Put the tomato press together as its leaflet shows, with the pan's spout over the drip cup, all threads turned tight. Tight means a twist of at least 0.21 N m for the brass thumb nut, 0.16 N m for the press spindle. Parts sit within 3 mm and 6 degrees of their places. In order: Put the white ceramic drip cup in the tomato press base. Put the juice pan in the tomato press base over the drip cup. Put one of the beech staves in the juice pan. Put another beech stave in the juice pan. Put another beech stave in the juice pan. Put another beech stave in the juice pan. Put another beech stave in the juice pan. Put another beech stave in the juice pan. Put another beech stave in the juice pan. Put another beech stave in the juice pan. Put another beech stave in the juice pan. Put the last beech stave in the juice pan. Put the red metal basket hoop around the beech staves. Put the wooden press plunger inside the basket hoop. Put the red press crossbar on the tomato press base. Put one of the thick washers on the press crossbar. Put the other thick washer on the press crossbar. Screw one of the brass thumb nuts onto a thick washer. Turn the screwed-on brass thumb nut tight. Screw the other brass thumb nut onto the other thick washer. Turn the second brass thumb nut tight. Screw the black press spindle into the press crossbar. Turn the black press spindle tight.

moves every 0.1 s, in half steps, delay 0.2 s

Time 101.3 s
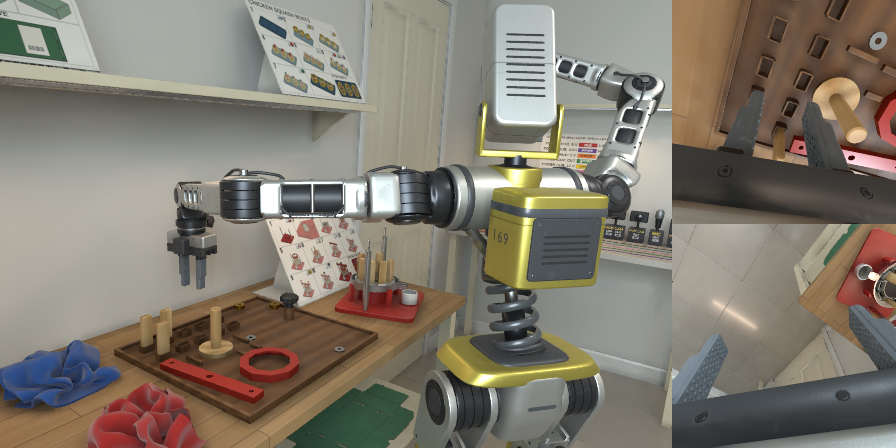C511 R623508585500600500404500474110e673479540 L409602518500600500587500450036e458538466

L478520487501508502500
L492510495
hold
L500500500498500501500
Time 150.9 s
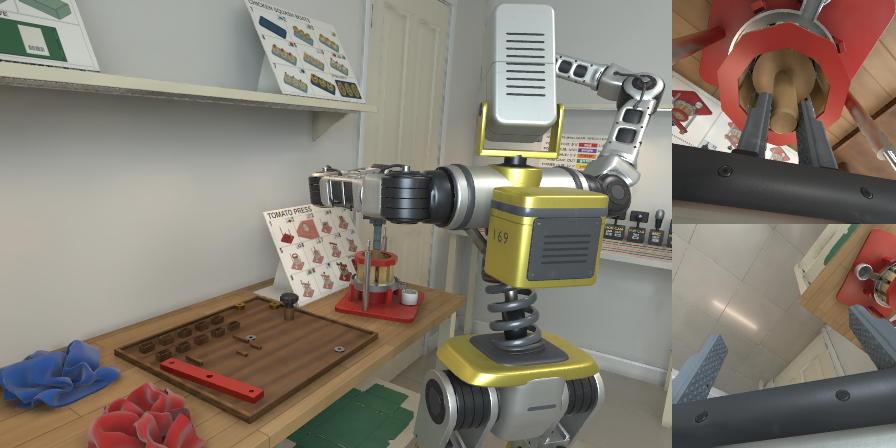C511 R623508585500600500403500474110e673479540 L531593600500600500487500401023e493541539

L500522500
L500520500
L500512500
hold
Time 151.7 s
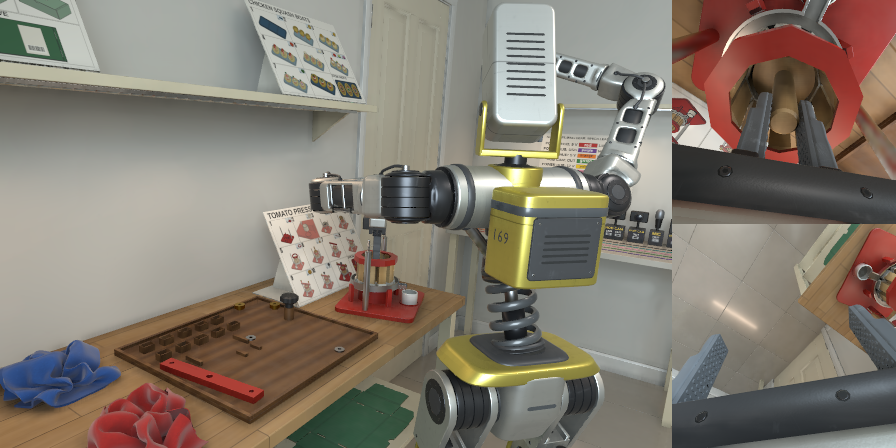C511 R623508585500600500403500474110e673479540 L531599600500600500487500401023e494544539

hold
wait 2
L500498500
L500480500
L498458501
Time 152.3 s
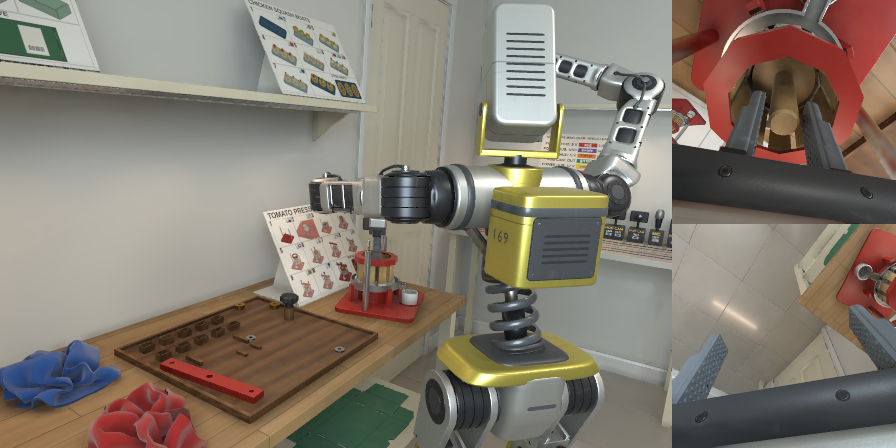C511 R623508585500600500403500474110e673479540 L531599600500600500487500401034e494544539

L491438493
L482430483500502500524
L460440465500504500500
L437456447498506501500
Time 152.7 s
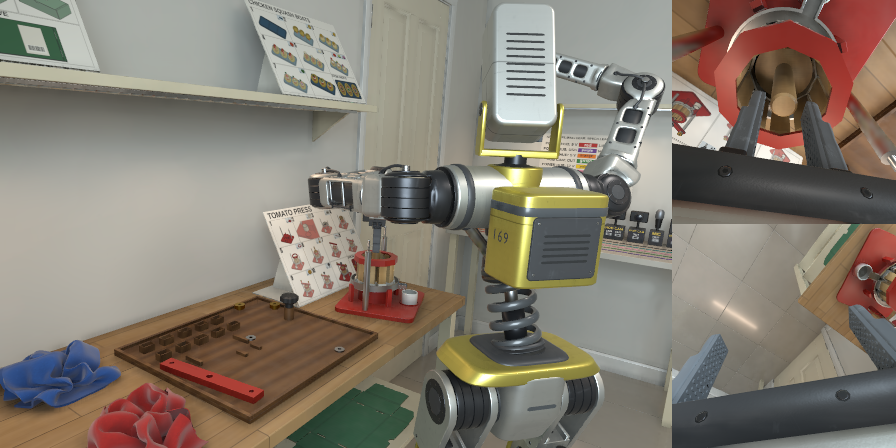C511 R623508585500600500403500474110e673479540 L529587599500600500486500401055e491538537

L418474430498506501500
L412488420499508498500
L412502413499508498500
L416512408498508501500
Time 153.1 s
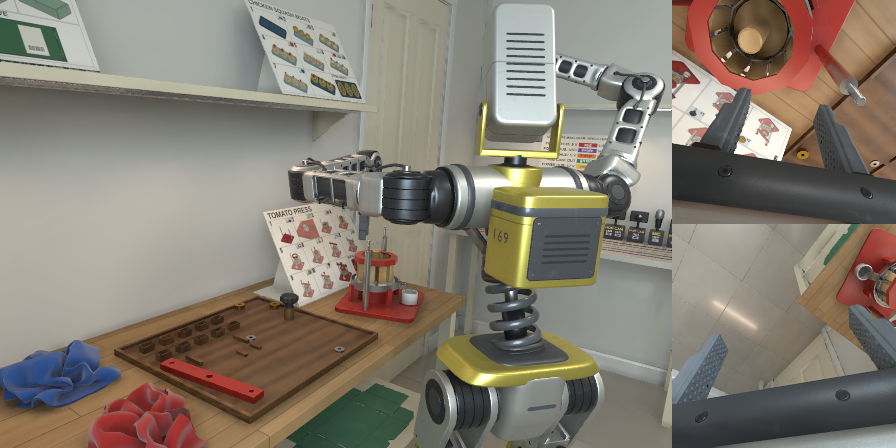C511 R623508585500600500404500474110e673479540 L515580587500600500483500402058e475536524

L422518402498508501500
L426524400497508499500
L430528400499508498500
L434532398500508500500
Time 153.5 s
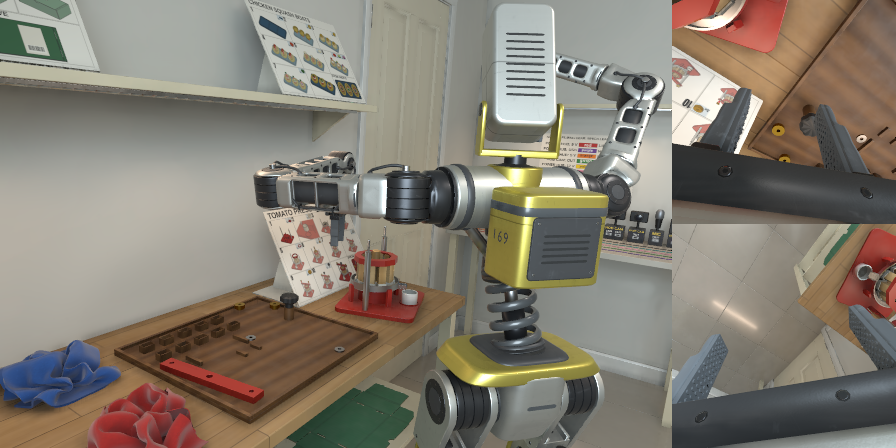C511 R623508585500600500403500474110e673479540 L495584564500600500476500403058e461538500

L437534395498508501500
L440534396497508499500
L440534396497508499500
L440534396500508500500
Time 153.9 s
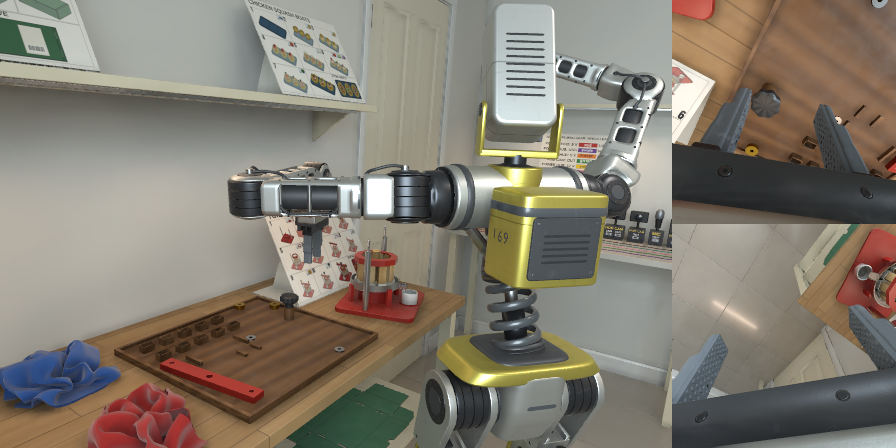C511 R623508585500600500403500474110e673479540 L482590544500600500470500404058e457537473

L440536396500508500500
L440536396498506501500e533480396
L441534398498506501500
L441534398500508500500
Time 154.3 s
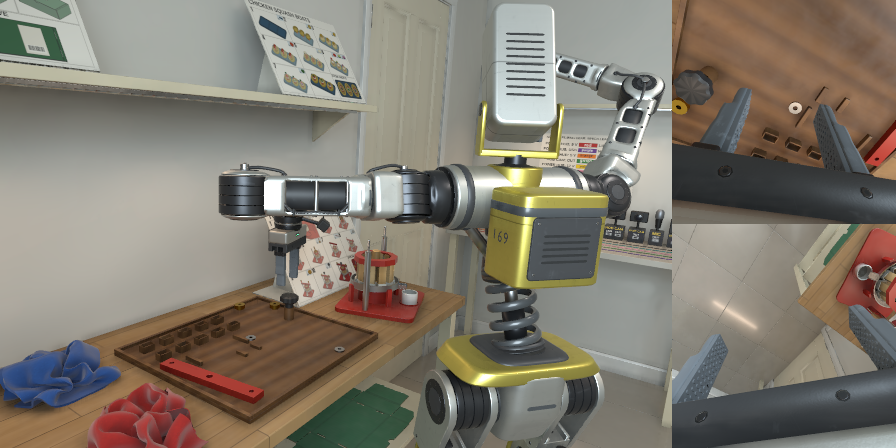C511 R623508585500600500403500474110e673479540 L468598521500600500465500406058e462532447

L440536396500508500500
L440534396500508500500
L440534396500508500500e542486449
L441534398498508501500e537494457
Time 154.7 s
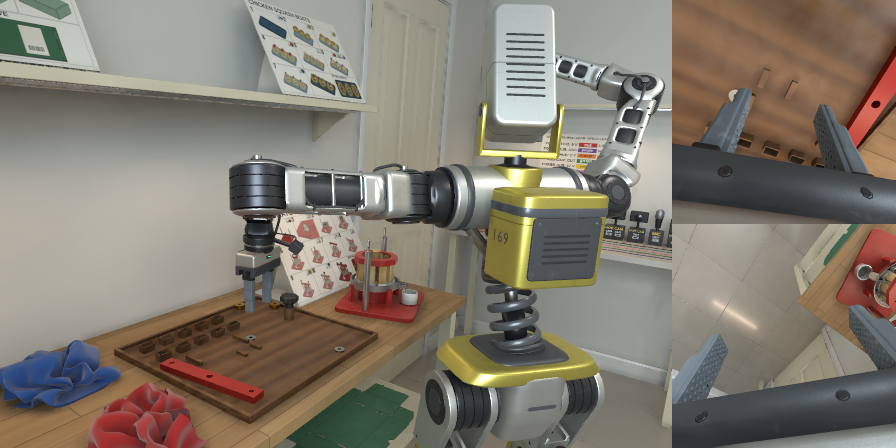C511 R623508585500600500403500474110e673479540 L453606496500600500459500409058e472526431

L447534408498506501500
L456534424500506500500
L471530448
L482524471498502501500
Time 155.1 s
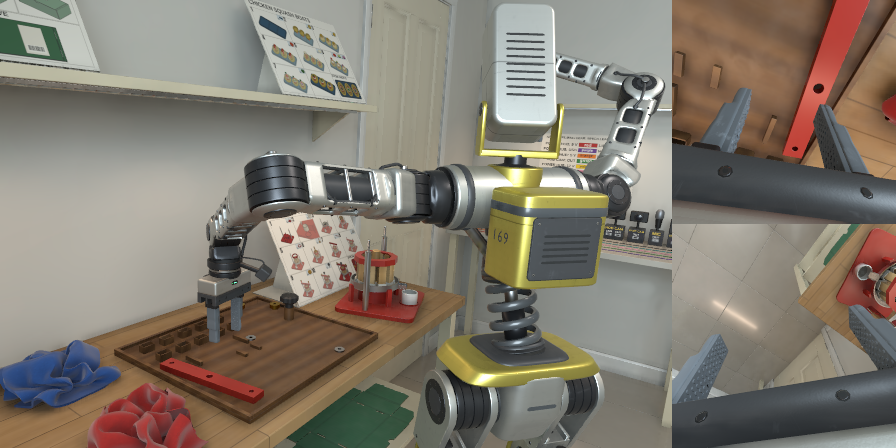C511 R623508585500600500404500474110e673479540 L441614476501600500454500411058e478525424

L493514488
hold
hold
hold
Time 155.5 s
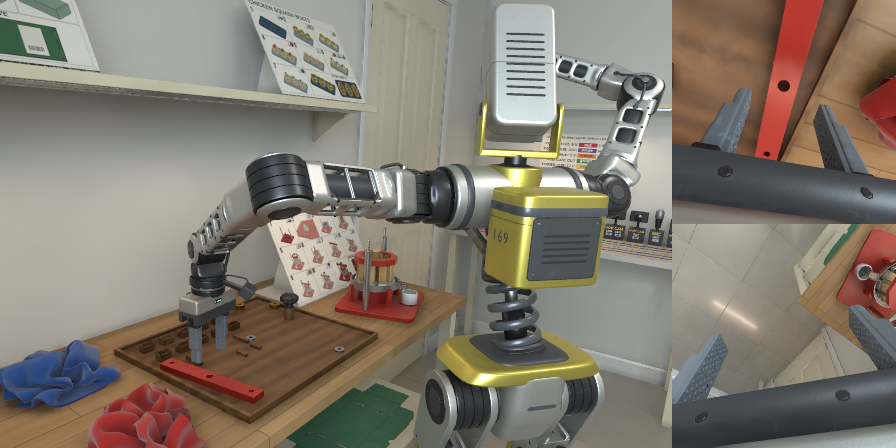C511 R623508585500600500403500474110e673479540 L439618472500600500453500412058e478526424

L500516500500500500481
L500534500
L501542502
L501542502e487514513
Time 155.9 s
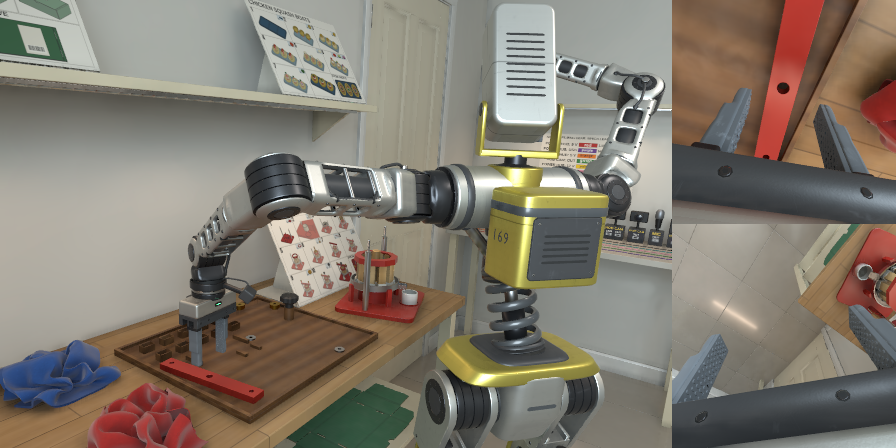C511 R623508585500600500403500474110e673479540 L439622472500600499453500412039e477526425

L500536500e491518508
L500526500e490510511
L498516501
L500508500
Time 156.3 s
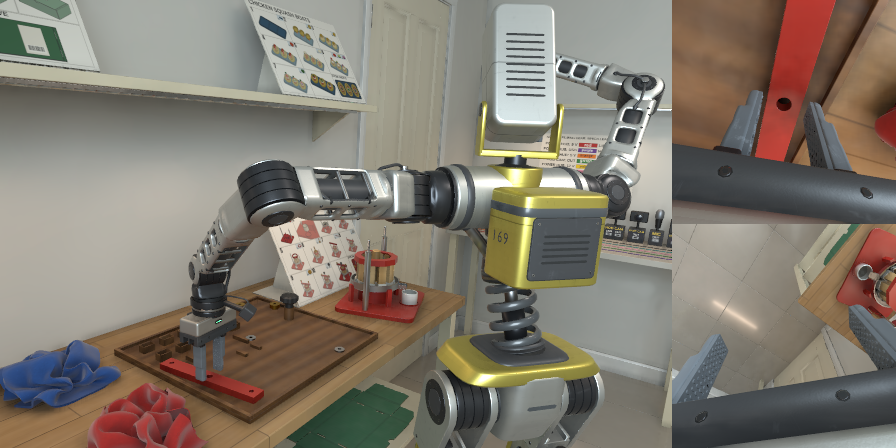C511 R623508585500600500403500474110e673479540 L439629472500600500453500411039e474529428

L500502500
hold
L500500500500500500482
hold
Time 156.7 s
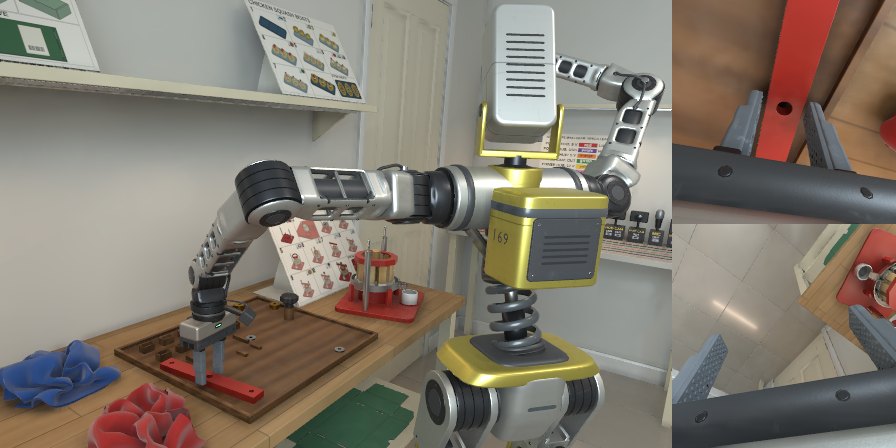C511 R623508585500600500403500474110e673479540 L439630472500600500453500412039e474529428

hold
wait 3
L501478502
L503454505500498500500
L514434520501490502500
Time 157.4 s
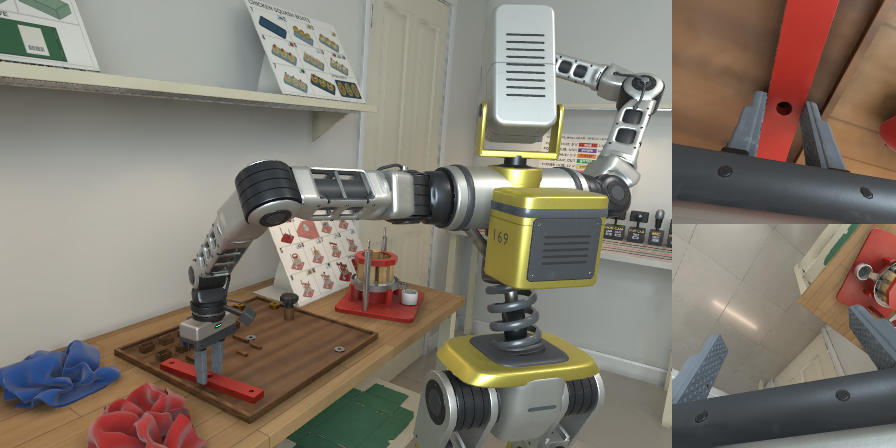C511 R623508585500600500403500474110e673479540 L439630472500600499453500412032e474529428

L528424539501480502500e519486481
L542426561500468500500e508494493
L553434580502460499500e492500510
L563442593502454499500e480504521
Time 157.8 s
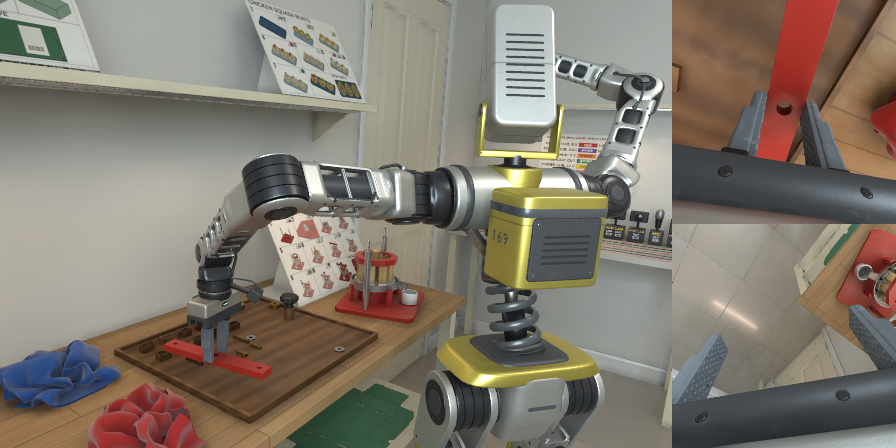C511 R623508585500600500403500474110e673479540 L443616478500600500464499407032e477526425

L569446599500450500500e468512536
L573450601500450500500e458518551
L571452602502448499500e454522567
L571454602502448499500
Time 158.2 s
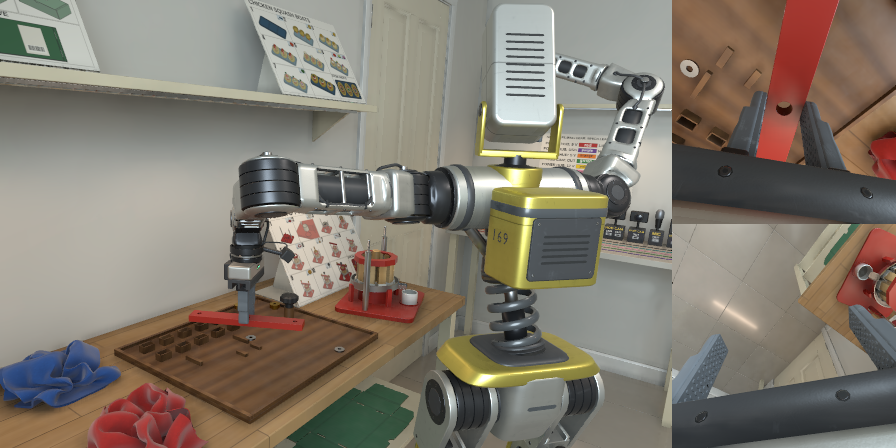C511 R622508585500600500404500474110e673478540 L460602501500600499504499400032e471528432

L573452601500448500500
L572450604502448499500
L572452604502448499500
L571452602500448500500e472520631
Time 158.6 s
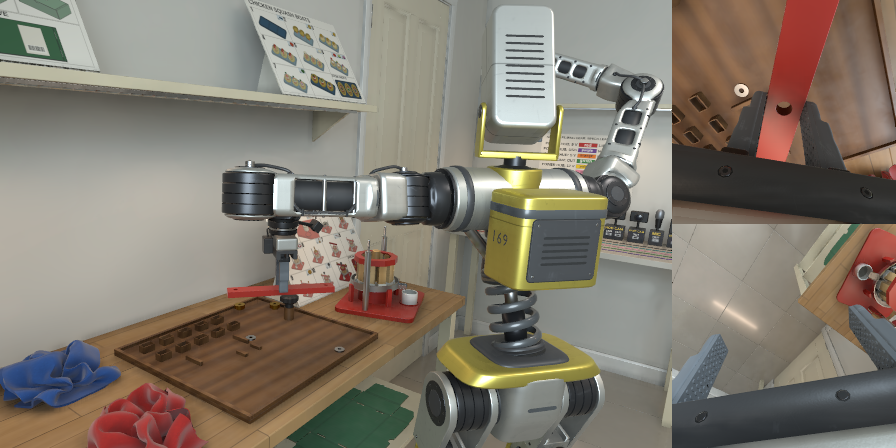C511 R622508585500600500404500474110e673479540 L476593523500600500543500410032e460534453

L571452602500448500500e485510635
L571452602503448501500e500500635
L572454604503452501500
L574458603502458499500
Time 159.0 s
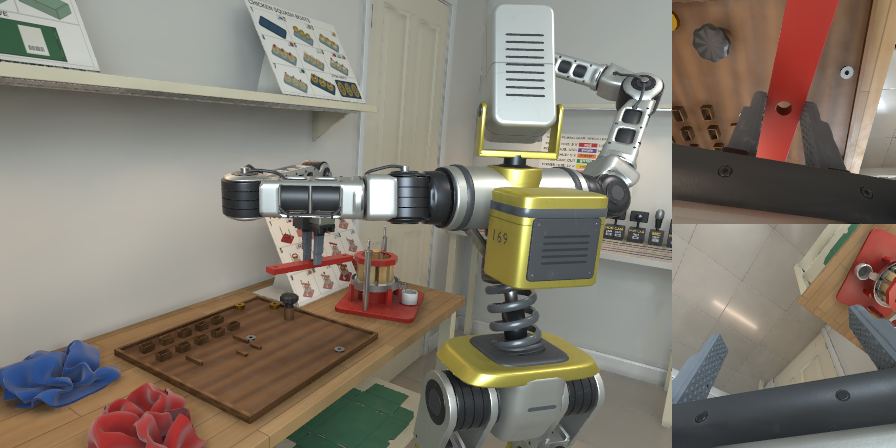C511 R622508585500600500403500474110e673479540 L490584543500600499572499430032e457537483

L575462604502462499500
L573468606502466499500
L574470607502474499500
L574476607503482501500
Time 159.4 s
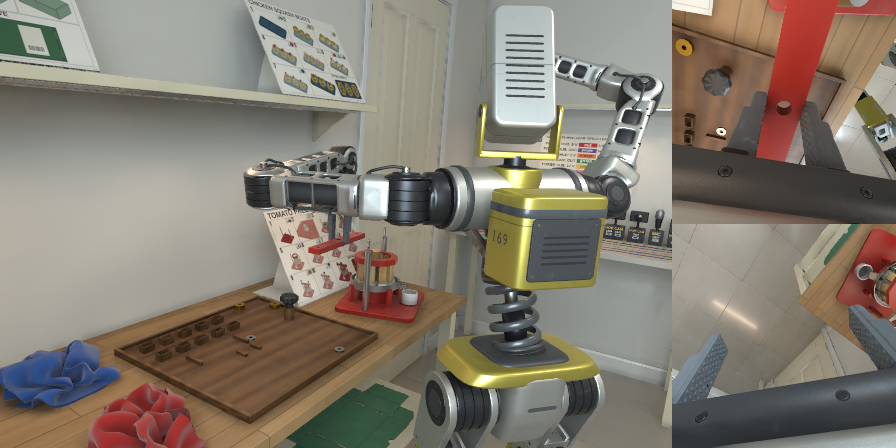C511 R622508585500600500403500474110e673479540 L506576566500600499590500457032e467535512

L576482606503488501500
L569492599502492499500
L559498586
L541506560
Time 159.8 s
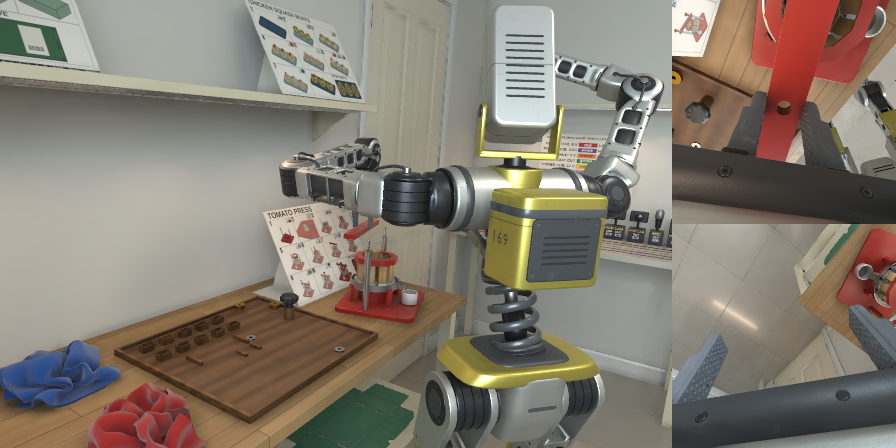C511 R623508585500600500403500474110e673479540 L523572589500600499595499469032e485532533

L522512536
L507510515
hold
hold
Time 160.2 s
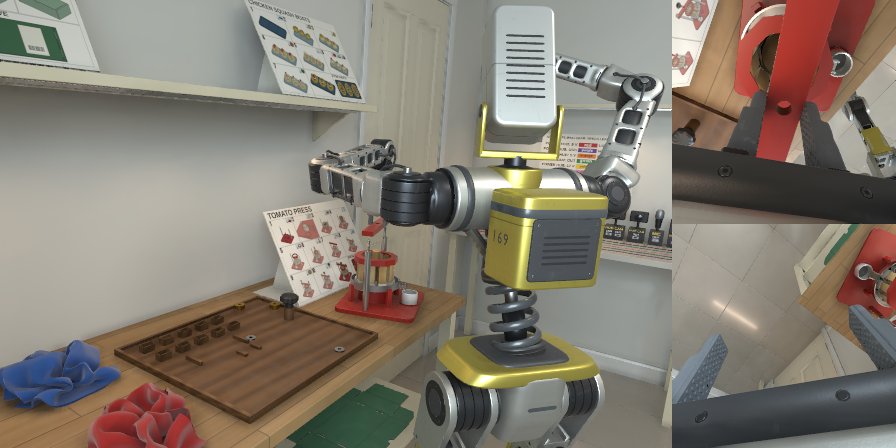C511 R623508585500600500404500474110e673479540 L531575601501600500595499470032e494532539

L500494500
L500496500
L500504500
L500512500499502503500
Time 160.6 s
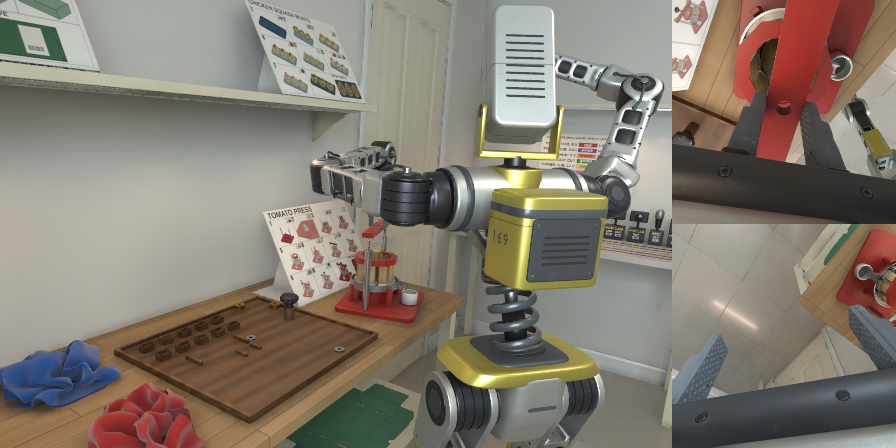C511 R623508585500600500403500474110e673479540 L531575601501600500595499470032e494532539

L500514500
L500512500500500500500
hold
hold
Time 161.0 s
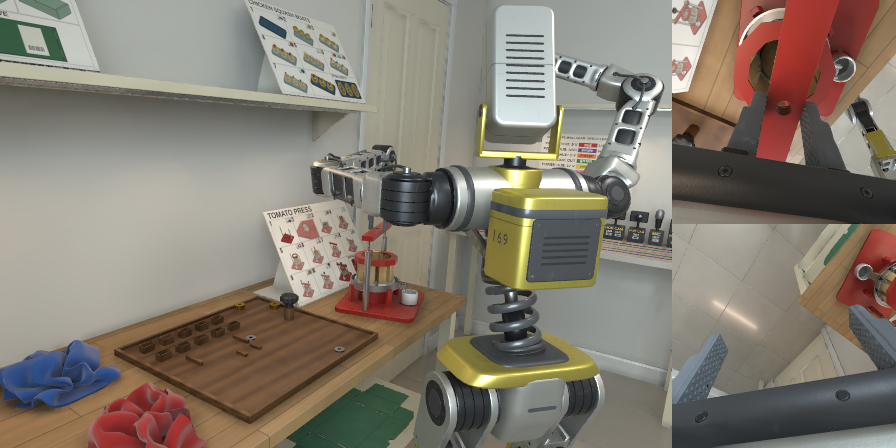C511 R623508585500600500403500474110e673479540 L531579601500600500595500469032e494534540

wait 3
L500506500
L502516499
L502520499
L500516500
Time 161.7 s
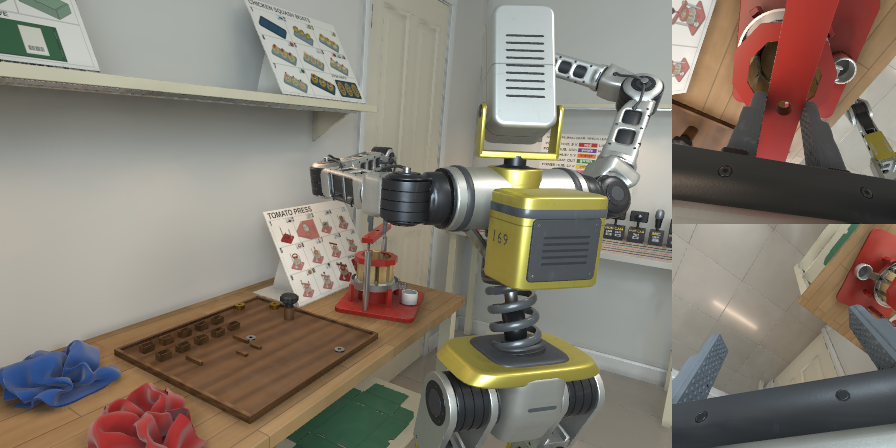C511 R623508585500600500403500474110e673479540 L531580601500600500595500469032e494535539

L499514498
L499514498
L500506500
hold
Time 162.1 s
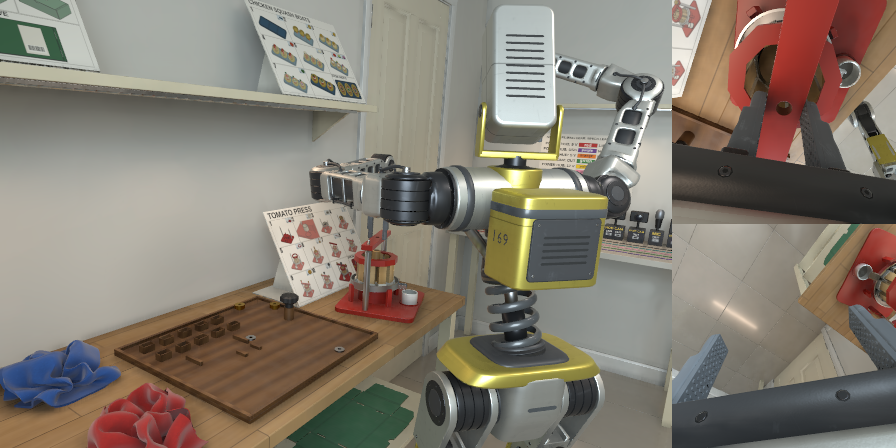C511 R623508585500600500403500474110e673479540 L531585600500600500595500469032e494537539

hold
L500496500
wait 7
L500500500500500500510
hold
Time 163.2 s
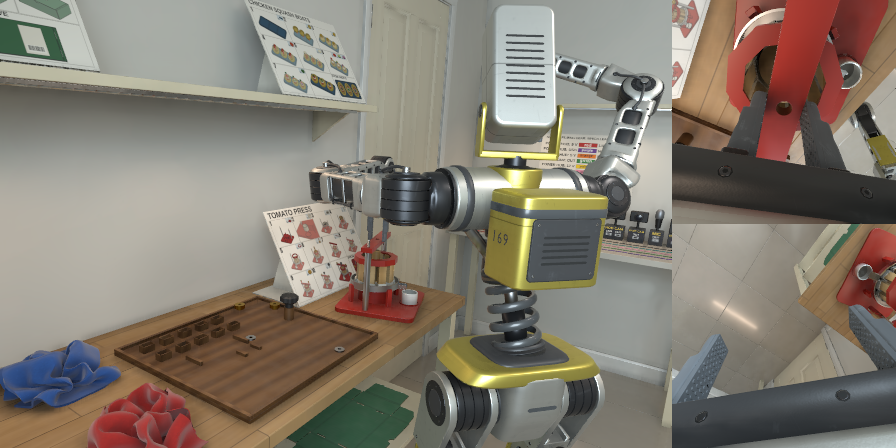C511 R623508585500600500403500474110e673479540 L531585601500600500595500469032e494537539

hold
hold
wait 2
L499496498
L499482498
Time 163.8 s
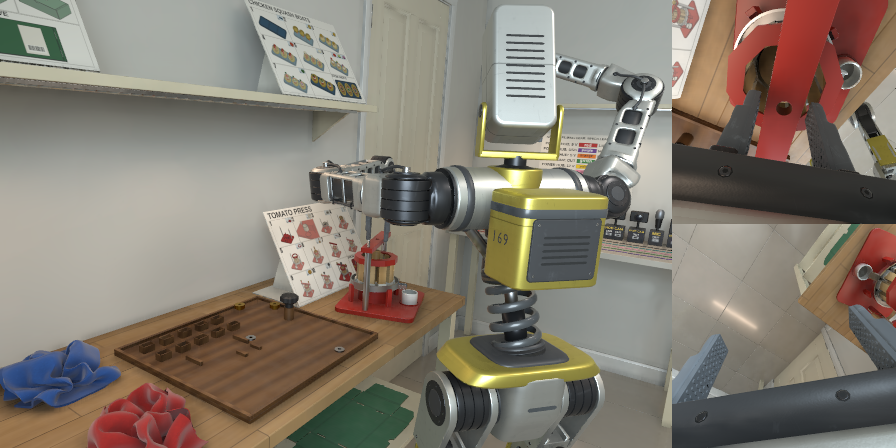C511 R623508585500600500403500474110e673479540 L531585601500600500595500469042e494537539

L491468496500500500503
L465466484500502500500
L435476469500506500500
L409494454500508500500
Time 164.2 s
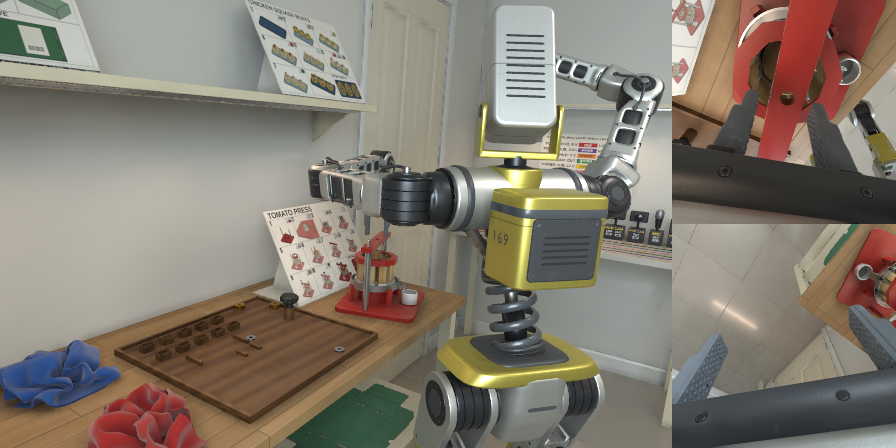C511 R623508585500600500403500474110e673479540 L527580599500600500595500469045e491535538

L398510443500508500500
L398524431500510500500
L405534424498510501500
L411544418497508499500
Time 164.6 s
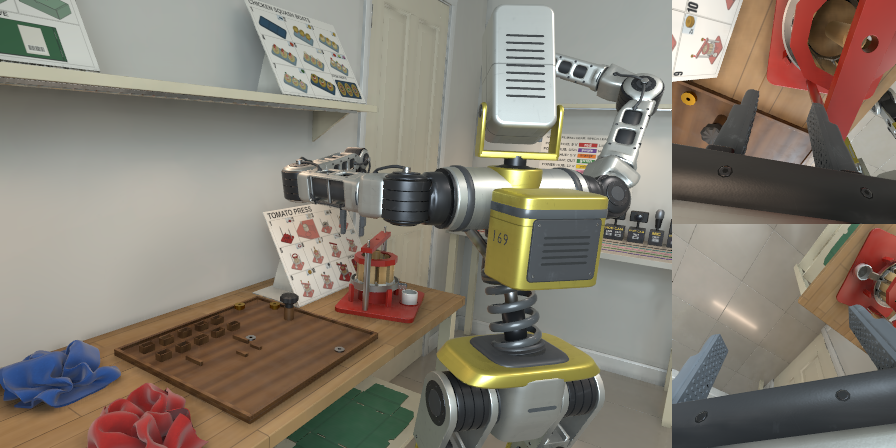C511 R623508585500600500404500474110e673479540 L506581587500600501593500462045e474537523

L417550417497508499500
L422552414500510500500
L426554412500510500500
L426556412500508500500
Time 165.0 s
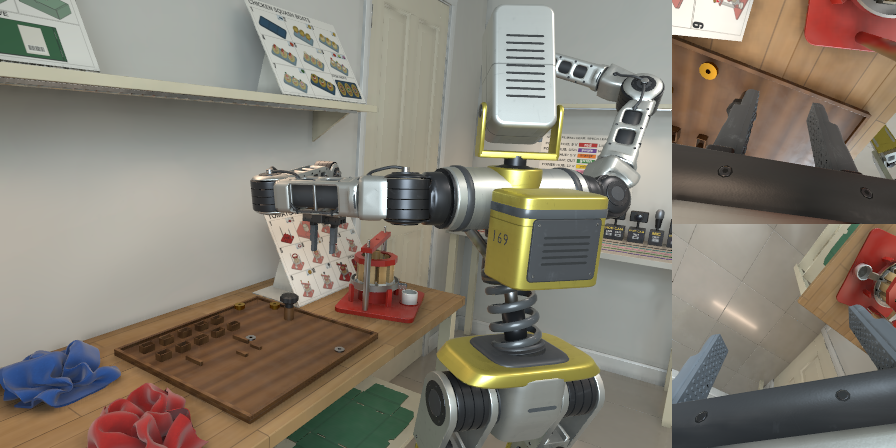C511 R623508585500600500403500474110e673479540 L485593566500600500589500455045e462541501

L426558412498508501500
L427558411498508501500
L429556412500508500500
L429556412500508500500
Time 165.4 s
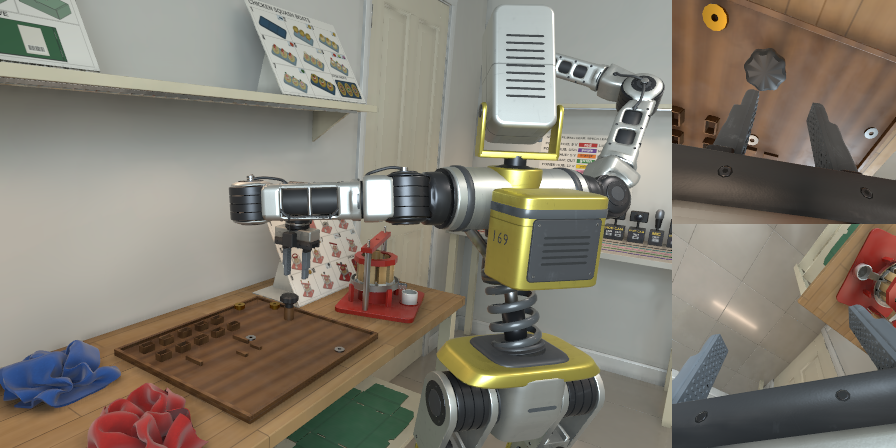C511 R623508585500600500403500474110e673479540 L469606547500600500586500450045e457541479

L430556414500508500500
L436554422500508500500
L447548436500506500500
L465540458500504500500
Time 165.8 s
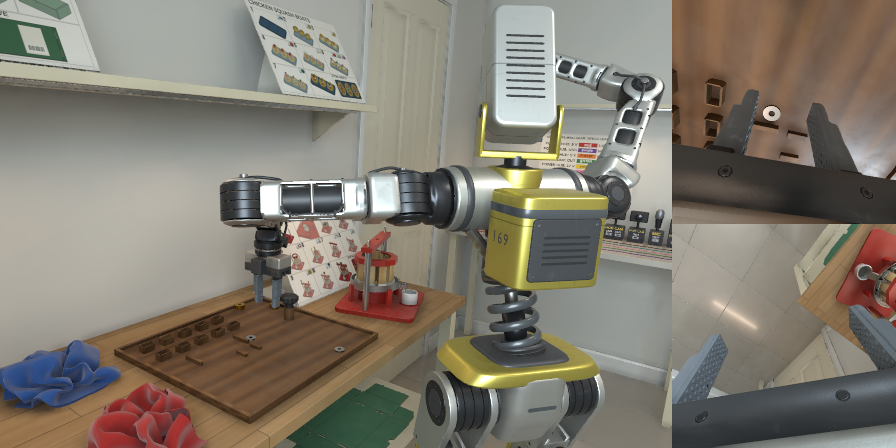C511 R623508585500600500403500474110e673479540 L455617531500600500583500445045e458538463

L481528476
L492516491
hold
hold
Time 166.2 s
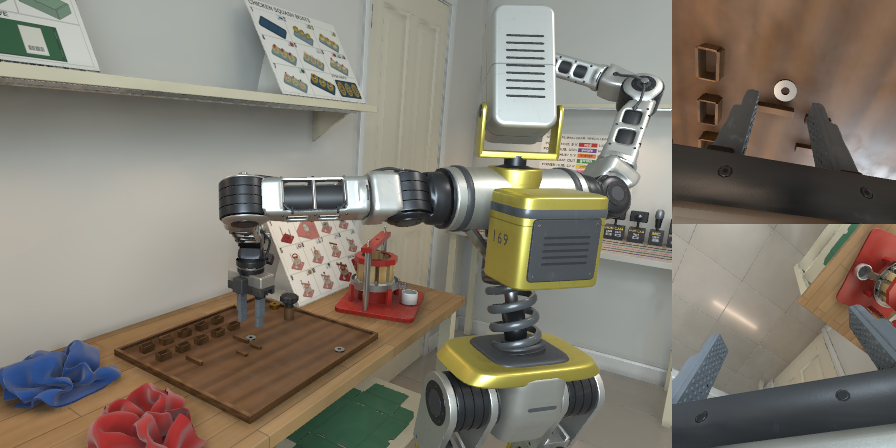C511 R623508585500600500403500474110e673479540 L450623525500600500582500443045e459537460

hold
hold
L502518499500500500489
L503536498
L502540499
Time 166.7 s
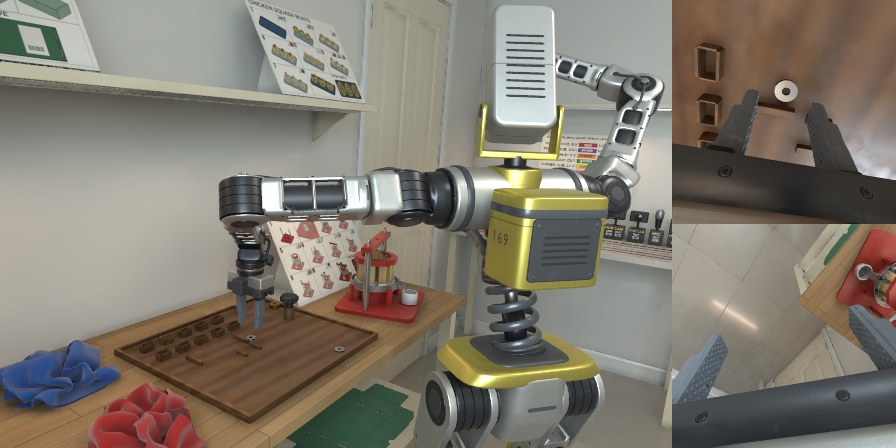C511 R623508585500600500403500474110e673479540 L450626524500600500582500443034e458538460

L500532500
L500520500
L500508500
hold
